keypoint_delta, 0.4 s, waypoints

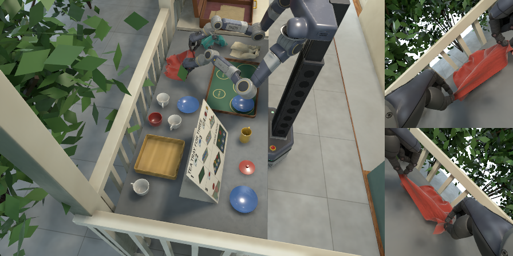R 1 1174 1462, -21 98 -4, -96 -22 -18, 0, tips 14 40 123, 17 54 124, 7 45 63, -10 43 56, -22 42 51. L -34 1175 1258, -20 98 7, 92 21 -32, 0, tips 15 -40 124, 16 -54 125, 7 -45 63, -10 -43 56, -22 -42 51. Base. Camera 1270, 0 82 57, 100 0 0

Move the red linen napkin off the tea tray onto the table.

R539540490502500500502500500t506535480i507467480m500500501r500500500l500500500 L539540490502500500502500500t500497499i500503499m500501503r500501503l501500501 B500500500
